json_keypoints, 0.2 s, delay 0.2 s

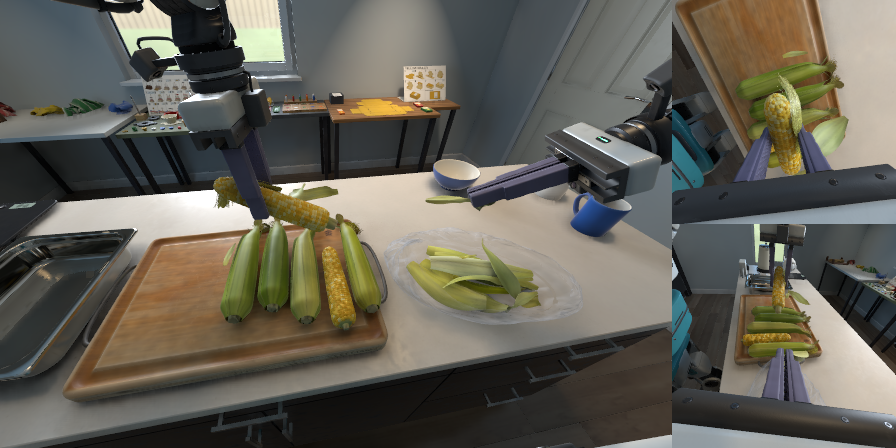R 412 -306 238, 27 82 -50, 95 -32 -2, 3. L 482 34 228, -1 -9 -100, 97 -23 1, 40. Base. Head -12 41. Camera 153 -17 452, 74 -16 -66, -21 -98 0
{"right": {"points": [379.5, -405.0, 298.3, 401.2, -302.5, 238.7, 422.6, -309.7, 238.2]}, "left": {"points": [483.5, 44.8, 347.4, 510.8, 27.3, 228.0, 452.7, 41.0, 227.7]}, "base": [0.0, 0.0, 0.000], "head": [-0.208, 0.717]}

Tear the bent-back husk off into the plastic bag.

{"right": {"points": [379.4, -405.1, 298.0, 402.4, -303.0, 238.4, 421.3, -309.5, 238.0]}, "left": {"points": [483.5, 44.4, 347.0, 492.8, 30.5, 227.8, 473.4, 35.1, 227.4]}, "head": [-0.210, 0.716]}
